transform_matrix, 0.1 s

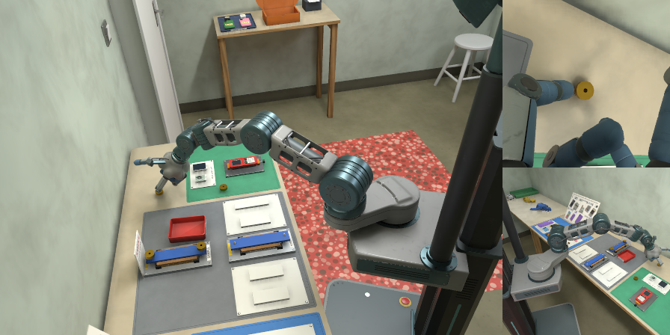R 844 -40 62, 57 -3 -82, -5 -100 0, 49, tips 0 -33 158, 119 0 143, 0 35 157, 23 0 98. Base. Camera 147 935 1004, 27 -74 -62, -96 -28 -8
matrix: 0.821 -0.050 0.568 0.844 -0.039 -0.999 -0.031 -0.040 0.569 0.003 -0.822 0.062; gripper: 0.049; thumb: 0.000 -0.033 0.158; index: 0.119 0.000 0.143; middle: 0.000 0.035 0.157; ring: 0.023 0.000 0.098
base: 0.000 0.000 0.000

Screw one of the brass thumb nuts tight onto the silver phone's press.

matrix: 0.821 -0.049 0.569 0.852 -0.038 -0.999 -0.030 -0.040 0.570 0.003 -0.822 0.055; gripper: 0.050; index: 0.118 0.000 0.143
